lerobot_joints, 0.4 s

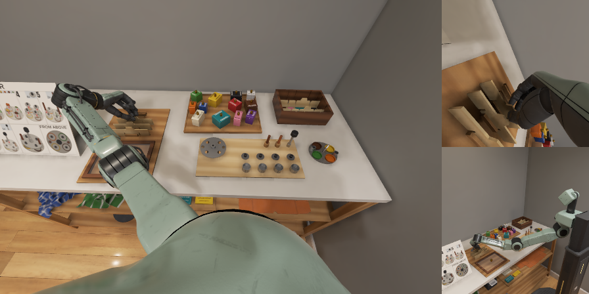R joints -57 63 43 -45 -90 25, 617 547 68, 16 -47 -87, 96 27 3, 9, tips 19 41 148, 30 70 150, 8 69 150, -13 48 80. Torso joints 471. Base. Head 11 53. Camera 103 15 623, 59 12 -80, 20 -98 0
{"j1.pos": -57.5, "j2.pos": 63.0, "j3.pos": 43.1, "j4.pos": -45.3, "j5.pos": -89.6, "j6.pos": 25.1, "grip.pos": 8, "thumb_x.pos": 19.4, "thumb_y.pos": 41.0, "thumb_z.pos": 148.2, "index_x.pos": 30.3, "index_y.pos": 70.2, "index_z.pos": 149.7, "middle_x.pos": 8.1, "middle_y.pos": 68.7, "middle_z.pos": 150.0, "ring_x.pos": -13.2, "ring_y.pos": 47.8, "ring_z.pos": 80.0, "t1.pos": 470.5, "forward.pos": 0.0, "left.pos": 0.0, "turn_left.pos": 0.0, "pan.pos": 11.4, "tilt.pos": 52.8}

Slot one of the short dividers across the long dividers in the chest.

{"j1.pos": -57.5, "j2.pos": 62.6, "j3.pos": 42.5, "j4.pos": -45.2, "j5.pos": -88.8, "j6.pos": 25.9, "grip.pos": 0, "thumb_x.pos": 19.5, "thumb_y.pos": 48.4, "thumb_z.pos": 149.0, "index_x.pos": 30.4, "index_y.pos": 63.0, "index_z.pos": 149.9, "middle_x.pos": 8.1, "middle_y.pos": 62.4, "middle_z.pos": 150.1, "ring_x.pos": -13.2, "ring_y.pos": 47.6, "ring_z.pos": 79.6, "t1.pos": 470.6, "forward.pos": 0.0, "left.pos": 0.0, "turn_left.pos": 0.0, "pan.pos": 11.4, "tilt.pos": 52.8}
